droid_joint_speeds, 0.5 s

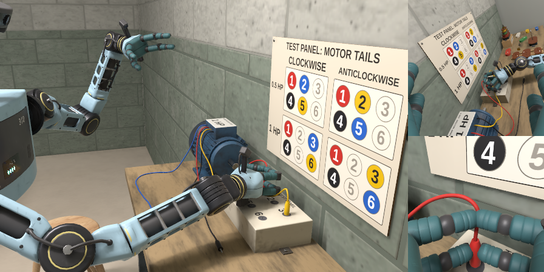R joints 53 8 -41 61 -101 23 -133, 725 40 922, 70 71 -11, 72 -70 3, 0, tips 19 -5 108, 19 5 108, -19 9 107, -19 -11 108. L joints 24 60 35 113 -61 75 -132, 417 312 1211, 61 -79 -7, -73 -53 -42, 112, tips 19 66 131, 19 -66 131, -19 -66 131, -19 66 131. Torso joints 569. Base. Camera 520 -834 1308, 4 95 -30, 100 -5 0

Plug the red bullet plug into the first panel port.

[0.04, 0.01, -0.03, -0.01, -0.07, 0.04, 0.12, 1.00, 0.000, 0.000, 0.000, 0.000, 0.000, 0.000, 0.000, 0.000, 0.000, 0.000, 0.000, 0.000, 0.00, 0.00, -0.01, -0.01, 0.00, 0.00, 0.00, 0.00, 0.000, 0.000, 0.000, 0.000, 0.000, 0.000, 0.000, 0.000, 0.000, 0.000, 0.000, 0.000, -0.001, 0.000, 0.000, 0.000]
